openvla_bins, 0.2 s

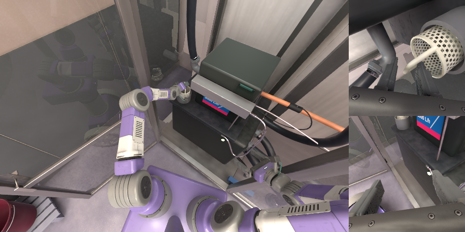R 342 199 699, -38 -34 86, 89 -39 24, 94. L 77 -220 1037, 48 -40 78, -67 41 62, 36. Camera 916, 0 -52 -86

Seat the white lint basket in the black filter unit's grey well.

128 128 128 128 128 128 255 122 132 118 128 128 128 97
